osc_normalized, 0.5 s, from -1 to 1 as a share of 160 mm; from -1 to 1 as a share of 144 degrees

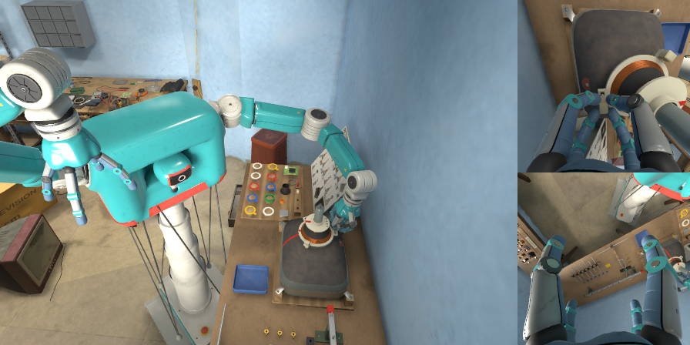R 365 -245 1418, 0 0 -100, 48 88 1, 126, tips 0 -73 123, 72 0 123, 0 72 123, -72 0 123. L 493 401 959, -13 -13 -98, -1 -99 13, 15, tips 0 14 123, 15 0 123, 0 -15 122, -15 0 122. Base. Camera 894 -271 1806, -61 48 -63, 63 78 -1

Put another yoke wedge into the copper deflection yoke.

[0.000, 0.000, 0.000, 0.000, 0.000, 0.000, -1.00, 0.000, 0.000, 0.000, 0.000, 0.000, 0.000, 0.000, 0.000, 0.000, 0.000, 0.000, 0.000, -0.007, -0.006, -0.063, 0.000, 0.000, 0.000, 1.00, 0.000, 0.000, 0.000, 0.000, 0.000, 0.000, 0.000, 0.000, 0.000, 0.000, 0.000, 0.000, 0.000, 0.000, 0.000]
